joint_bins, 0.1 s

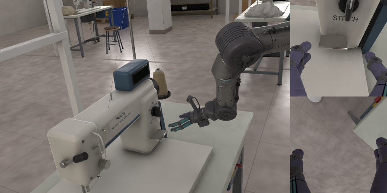R joints 140 -3 47 84 -28 -67 -38, 326 8 1130, 0 0 -100, 0 100 0, 83, tips 0 -50 96, 8 49 97, -8 49 97. L joints 124 82 -9 104 159 -60 -120, 260 505 912, 64 63 -44, 70 -72 0, 65, tips 0 38 96, 8 -38 97, -8 -39 97. Torso joints 413. Camera -503 794 1371, 89 -22 -40, -29 -95 -11

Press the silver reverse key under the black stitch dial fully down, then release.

128 128 128 128 128 128 128 255 128 128 128 128 128 128 128 128 128 134 119 111 142 127 114 138 255 128 131 128 128 125 129 128 126 128 128
